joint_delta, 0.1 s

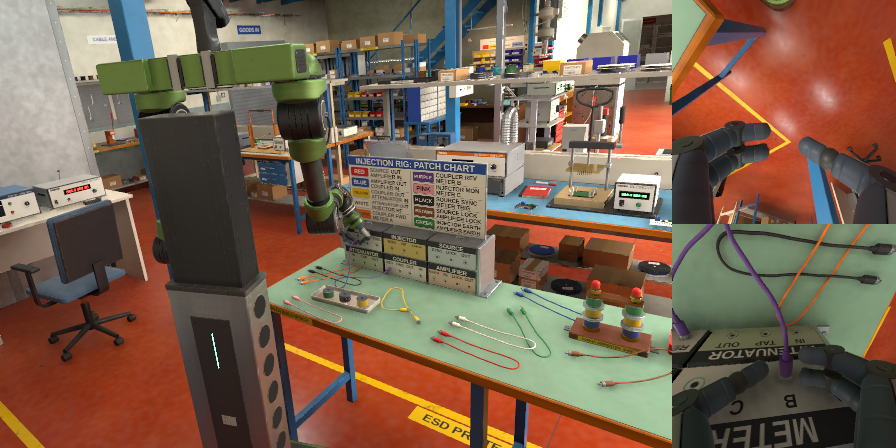R joints -12 19 75 -36 -97 -63, 615 -172 126, 26 5 -97, 22 97 10, 28, tips 0 -23 130, 12 22 131, -12 21 131. L joints 2 -18 112 -43 -97 -65, 372 320 110, 25 12 -96, -43 90 1, 26, tips 0 22 129, 12 -21 131, -12 -21 131. Torso joints 816. Base. Camera -1084 -720 838, 89 33 -33, 32 -94 -9

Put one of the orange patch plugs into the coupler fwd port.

R490477570496456479499t500501499i500500500m500501500 L500499501500500500500t500499500i500500500m500500500 B500500500
